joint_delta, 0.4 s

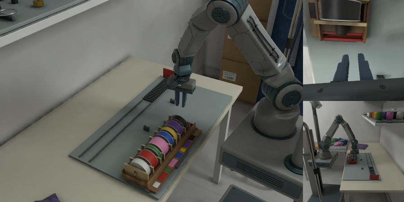R joints -47 33 -47 128 44 36 43, 442 50 114, 0 1 -100, 97 24 0, 17. Torso joints 511. Base. Camera -146 1001 897, 51 -65 -57, -79 -61 -2

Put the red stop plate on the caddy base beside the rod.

R630525540424461531288500 B500500500
